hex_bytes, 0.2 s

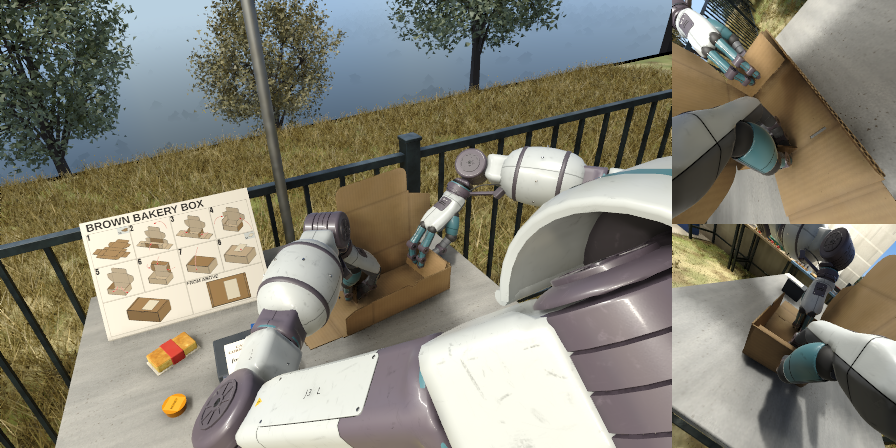R 208 669 966, -8 100 -4, -88 -9 -47, 15, tips 32 82 133, 31 118 155, 6 117 155. L -27 701 865, -31 94 14, -84 -20 -51, 9, tips 21 -48 153, 31 -65 146, 8 -90 149. Base. Camera 722, -5 49 87, 99 10 0

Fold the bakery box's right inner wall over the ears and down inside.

8067FF811836805801FE5800800800800800800800800800800800800800800800FFF800800800800800800800800800800800800
